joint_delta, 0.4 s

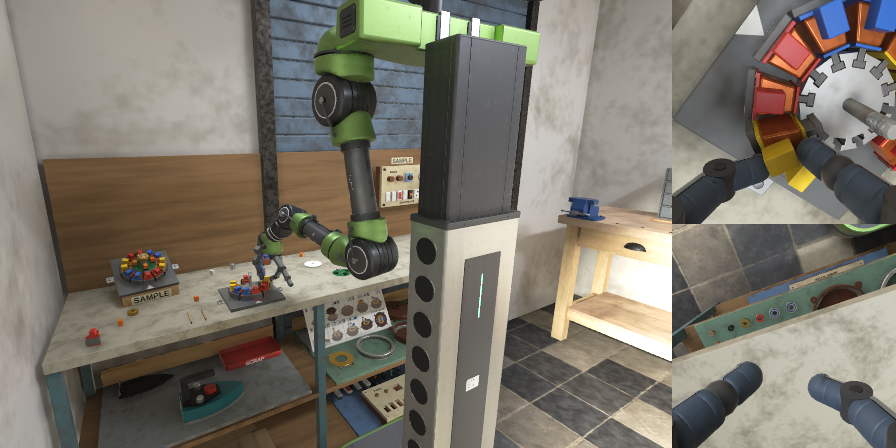R joints 43 -7 138 -35 -106 -137, 268 -479 197, 0 0 -100, 24 97 1, 66, tips 0 -21 146, 12 104 128, -12 21 147. L joints 11 -21 124 -23 -60 -154, 399 335 69, 9 14 -99, 82 55 15, 58, tips 0 16 146, 12 -104 128, -12 -14 143. Torso joints 680. Base. Camera -701 688 519, 85 -48 -23, -49 -87 -1

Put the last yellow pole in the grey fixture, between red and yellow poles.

R499500500499499500499t500500500i500500500m500500500 L509487500504525514486t500497499i500501501m500514495 B500500500
